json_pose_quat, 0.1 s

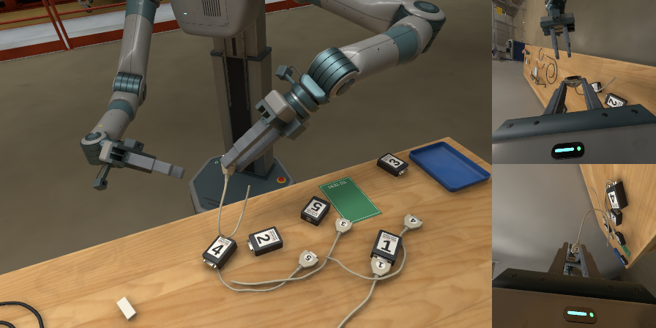R 678 235 188, 6 99 8, -64 10 -76, 30. L 637 370 220, 50 -60 -62, -68 17 -71, 38. Camera 1059 636 645, -66 -37 -65, -43 90 -7
{"right": {"position": [0.678, 0.235, 0.188], "rotation": [0.699, -0.629, 0.252, 0.229], "gripper": 0.030}, "left": {"position": [0.637, 0.370, 0.220], "rotation": [0.060, -0.481, 0.761, -0.430], "gripper": 0.038}}

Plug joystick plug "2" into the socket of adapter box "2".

{"right": {"position": [0.679, 0.246, 0.189]}, "left": {"position": [0.650, 0.319, 0.220], "rotation": [0.034, -0.455, 0.744, -0.488], "gripper": 0.000}}
